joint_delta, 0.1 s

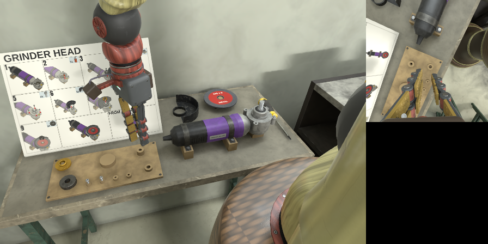R joints -25 4 39 107 -2 29 101, 429 186 929, 0 -2 -100, -96 -28 0, 20. Torso joints 262. Camera -31 256 1345, 71 -29 -64, -39 -92 -2

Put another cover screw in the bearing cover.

R427543495454519504462500
